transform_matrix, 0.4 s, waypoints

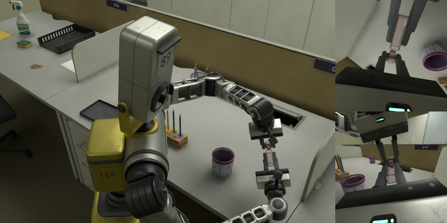R 489 88 177, 14 97 18, 95 -19 26, 21. L 498 139 187, 29 16 -94, -95 18 -26, 26. Base. Camera 102 -787 1053, 2 81 -59, 100 -5 -4
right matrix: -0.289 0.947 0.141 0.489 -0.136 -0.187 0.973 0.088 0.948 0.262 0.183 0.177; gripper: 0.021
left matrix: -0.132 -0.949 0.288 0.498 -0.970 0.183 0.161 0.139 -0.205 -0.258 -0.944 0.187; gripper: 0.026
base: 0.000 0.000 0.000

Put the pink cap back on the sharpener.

right matrix: -0.289 0.947 0.140 0.489 -0.135 -0.185 0.973 0.090 0.948 0.263 0.181 0.179; gripper: 0.012
left matrix: -0.132 -0.949 0.288 0.498 -0.970 0.183 0.160 0.139 -0.204 -0.258 -0.944 0.187; gripper: 0.017
